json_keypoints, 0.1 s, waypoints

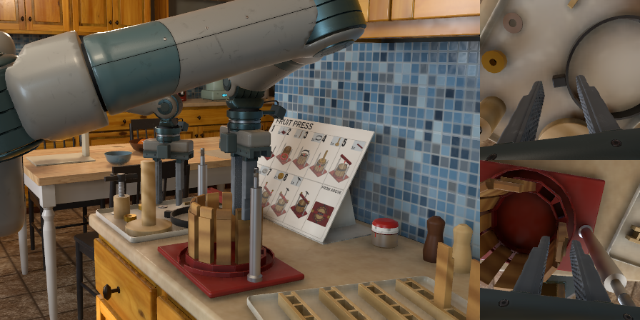R 550 -28 140, 0 0 -100, -6 -100 0, 30. L 597 434 53, 0 0 -100, 70 -71 0, 46. Base. Camera -26 -955 443, 51 84 -18, 85 -52 1
{"right": {"points": [550.4, -28.0, 259.7, 551.5, -3.1, 139.7, 548.4, -52.9, 139.7]}, "left": {"points": [596.7, 433.9, 173.0, 620.4, 410.4, 53.1, 573.7, 457.4, 53.0]}, "base": [0.0, 0.0, 0.000]}

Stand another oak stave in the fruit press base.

{"right": {"points": [549.5, -27.7, 259.9, 550.9, -1.8, 139.8, 548.3, -53.9, 139.9]}, "left": {"points": [596.9, 433.4, 173.3, 620.3, 410.2, 53.3, 574.2, 456.7, 53.2]}, "base": [0.2, 0.8, 0.000]}
